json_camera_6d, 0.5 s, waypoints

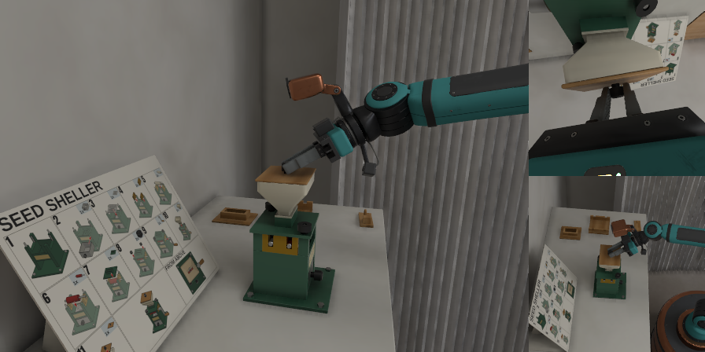R 50 -21 791, -87 49 12, 0 25 -97, 23. Camera 446, 1 -97 -25
{"arm": {"position": [0.050, -0.021, 0.791], "rotation": [0.501, 0.838, 0.217, 0.004, 0.249, -0.969], "gripper": 0.023}}

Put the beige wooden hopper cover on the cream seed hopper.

{"arm": {"position": [0.050, -0.021, 0.791], "rotation": [0.501, 0.838, 0.218, 0.003, 0.250, -0.968], "gripper": 0.037}}
